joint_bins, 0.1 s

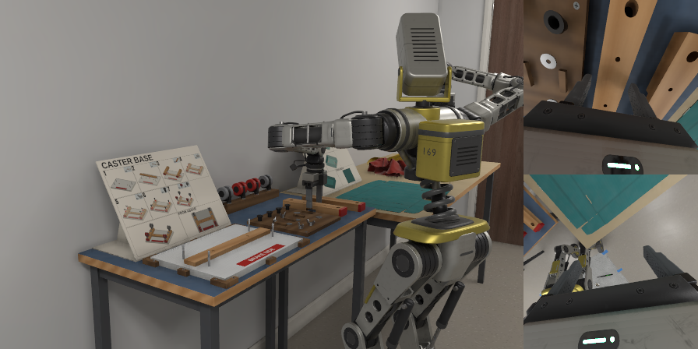R joints 23 110 1 114 -62 103 -157, 292 -408 319, 0 0 -100, 0 -100 0, 110. L joints 82 22 -100 87 83 -77 89, 461 69 31, 0 0 -100, 39 -92 0, 66. Torso joints 394. Base. Camera -991 1247 506, 82 -53 -19, -54 -84 0

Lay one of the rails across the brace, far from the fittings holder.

128 128 128 128 128 128 128 255 128 129 128 129 127 129 129 154 128 128 128 128
